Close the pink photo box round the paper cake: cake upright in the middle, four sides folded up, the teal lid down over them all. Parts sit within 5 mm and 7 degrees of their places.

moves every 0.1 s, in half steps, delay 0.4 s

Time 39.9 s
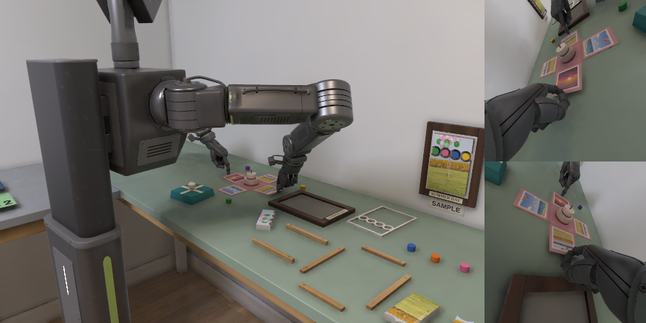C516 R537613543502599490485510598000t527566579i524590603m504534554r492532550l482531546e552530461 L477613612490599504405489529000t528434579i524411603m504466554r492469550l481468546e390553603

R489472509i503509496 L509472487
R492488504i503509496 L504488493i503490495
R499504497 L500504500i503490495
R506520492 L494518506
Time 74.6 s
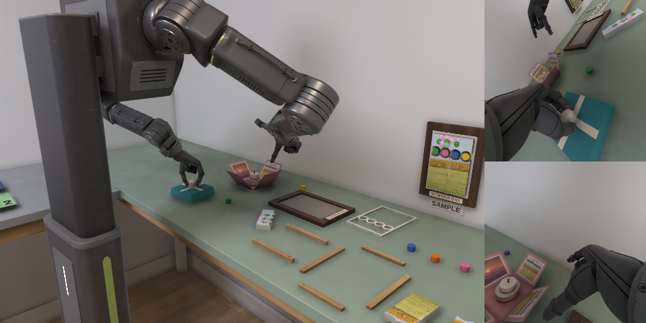C516 R535584557479587545566479572061t512490603i513589604m505536563r492534556l482533551e539529450 L460604552500600500405500468019t513476604i520445605m505445605r492467549l482467544e377538583

R458520484526540519500 L596458590476510501500
R458520484526540519500 L603470597476510501500
R456520483526540519500 L607474600475510498500
R454520482524540518500 L606478601475510498500t503481494r499499499
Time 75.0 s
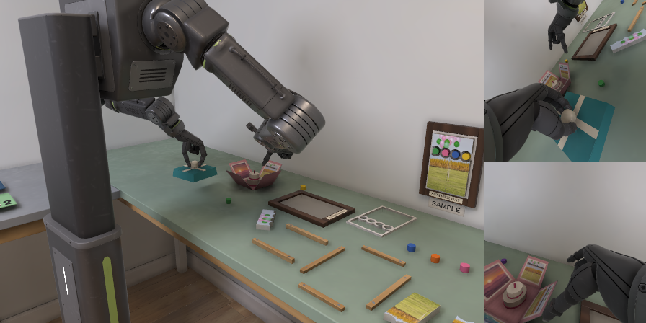C516 R530587556480580557579479557061t512490603i513589604m505536563r492534556l482533551e530539445 L464588556500600498405499469019t513476604i520445605m505445605r492466548l482466544e379531589

R454520482524540518500 L607480602473510497500
R456520483523540520500e404544496 L607488602475508498500
R456520483523540520500e406538500 L609494604475508498500
R456522483524540518500e408532504 L610500602475508498500
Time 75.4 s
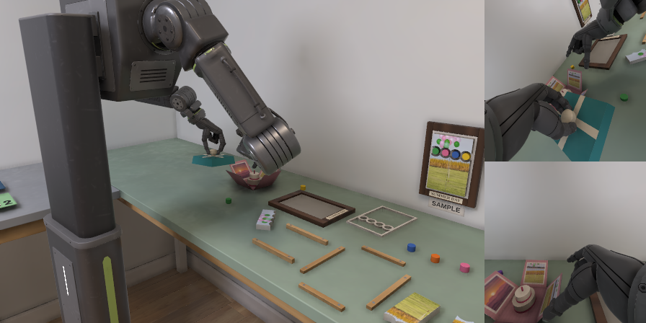C516 R523590554486569571592482536061t512490603i513589604m505536563r492534556l482533551e517549441 L480583570498599485403494476019t513476604i520445605m505445605r492465548l482465543e388525596

R458520484524540518500 L607502600475510498500
R461516486521534516500 L593504584478508497500
R471512490516526513500 L575504564482506498500
R481506492510516507500 L545504537489504498500
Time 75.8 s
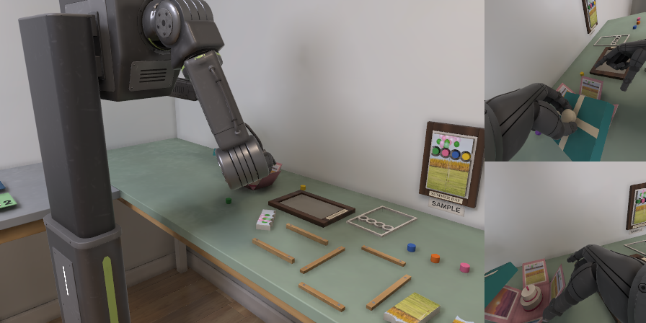C516 R517593552496558581599489513061t512490603i513589604m505536563r492534556l482533551e501556440 L497581587497596471402491482019t514476605i520445605m505445605r491464547l482465543e403521599

R489504495505508503500
hold
hold
R498498499
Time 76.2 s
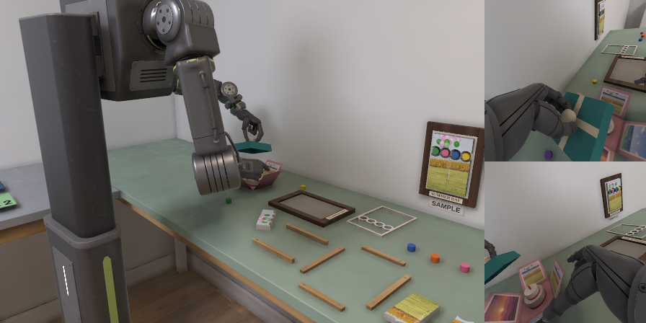C516 R511595550507549587600498493061t512490603i513589604m505536563r492534556l482533551e489560441 L513581601496591459401490488019t514476605i520445605m505445605r491464547l482465543e424521594

L499500497
hold
hold
R499512497501500498500t500501500i500499500 L499504497
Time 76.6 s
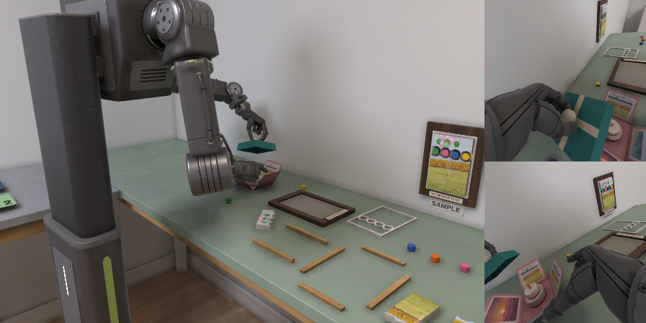C516 R510596549510547588599500489061t512490603i513589604m505536563r492534556l482533551e486560441 L516582604496590457401490489019t514476605i520445605m505445605r491464547l482465543e429521592

R498528496501500496500t500506502i500494502m500500499r500500499l500500499 L497512498
R499544502500500493500t501500500i500499500m500500499 L497522498500502500500
R501550513498500492500t500499500m499500500 L498532499
R501540527m500500501 L498538499502502501500
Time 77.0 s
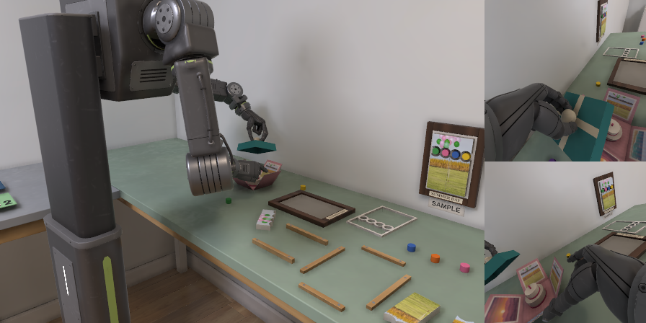C516 R510596549510547588599500489061t512490603i513589604m505536563r492534556l482533551e486560441 L516582604496590457401490489019t514476605i520445605m505445605r491464547l482465543e429521592

R503526538 L499540497502502501500
R503512538 L499534497
R503506531 L499526497
R501500520
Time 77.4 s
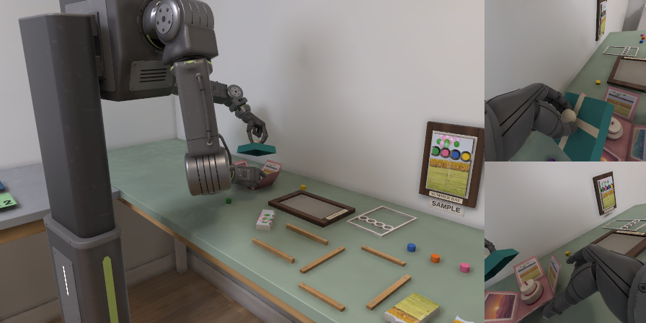C516 R510601550511547588599497489057t513491604i513585605m505537562r492534555l482533550e485561443 L516585604496590457401490490019t514476605i520445605m505445605r491464547l482465543e431522590

L498506496
hold
hold
hold
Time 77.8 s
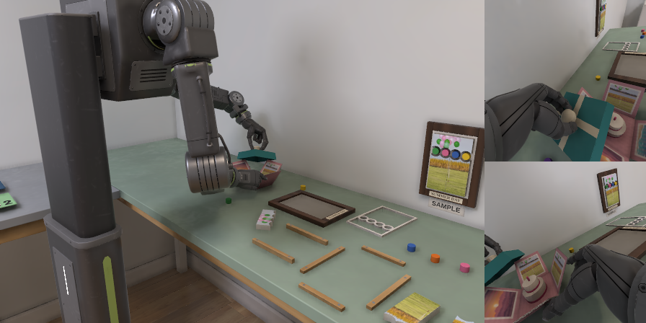C516 R511605556512547587599495489057t513490604i513584605m505537563r492534555l482533550e484562450 L516591604495590457401490490019t514476605i520445605m505445605r491464547l482465543e435524587

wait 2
L497496498
hold
L497496498
hold
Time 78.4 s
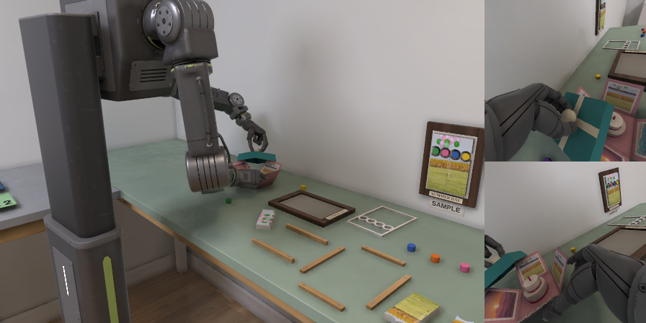C516 R511605557512547587599495489057t513490604i513584605m505537563r492534555l482533550e484562451 L516592604495590458401490490019t514476605i520445605m505445605r491464547l482465543e436524586

hold
R502492508500498500500t500504501i500496500 L493486481504498501500
R504484519500496500500t500510501i500490500 L489476462510496499500
R502482526502494501500t500512501i500491500 L488470449512496501500e432492541
R501486524t500512500 L489474445510498499500t501481493e447488532
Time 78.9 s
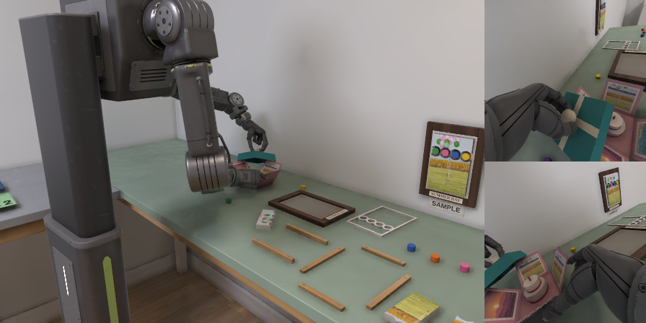C516 R511605557512547587599495489057t513490604i513584605m505537563r492534555l482533550e484562451 L516592604495590458401490490019t514476605i520445605m505445605r491464547l482465543e435524586

R501492520t500511500i500494499 L490478446508500498500e462486525
R502496518t500511500i500491500 L493482445508500498500
R503500517t500511500i500490500 L494486448508500498500
R502502516499500502500t500509500i500489500 L494486448510500499500
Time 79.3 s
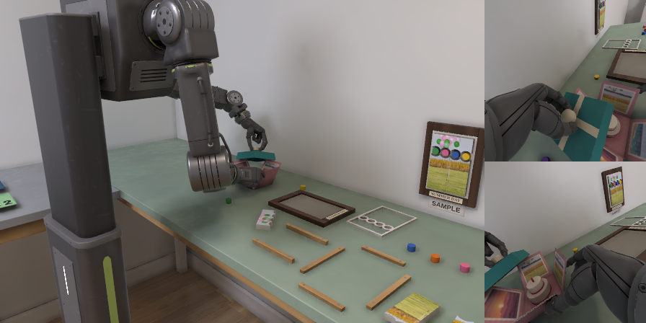C516 R511603560510547588599496491044t513499605i513575606m505537563r492534555l482533550e485562453 L515589600495592462401490488019t514476605i520445605m505445605r491464547l482465543e428525590

R499506516t500509500i500494500e506498523 L494488448510502499500
R500506514501502503500t500508500i500493500 L494492451508502498500
R501510510501502506500t501505499i501491498m500500499 L496494463506502499500
R501510506t501505499i501490498m500500498r500500499l501500499 L497496479503500499500
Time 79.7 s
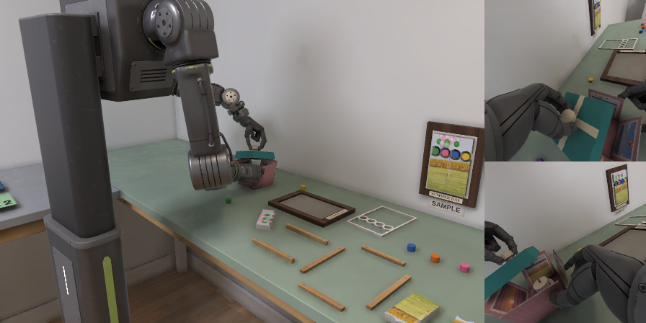C516 R512603563509547588600496492027t512511605i513566606m505537563r492534555l482533550e485563455 L514587592496594467401491487019t513476604i520445605m505445605r491464547l482465543e422522594

R500508500501500506500t501506499i501490498m500500497r500500498l501500498
Rt500505499m500500497r500500497
Rt500504499i500495499m500500497l500500498
Rt500504499i500496499m500500497r500500498l500500498
